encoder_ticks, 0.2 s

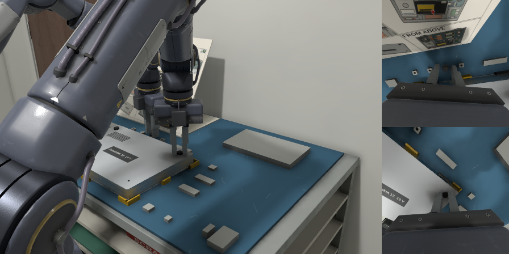R joints -20 55 6 80 -28 58 -3, 520 -7 56, 0 0 -100, 70 -71 0, 14. L joints -9 55 -9 71 -15 57 -3, 592 170 30, 0 0 -100, -26 -96 0, 30. Torso joints 529. Base. Camera -31 -531 431, 69 61 -39, 66 -75 -2
1825,2668,2121,2953,1731,2706,2009,14,1946,2677,1948,2852,1873,2693,2018,30,529,0,0,2048

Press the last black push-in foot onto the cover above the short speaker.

1825,2670,2121,2953,1731,2706,2009,0,1946,2677,1948,2853,1873,2691,2019,30,529,0,0,2048
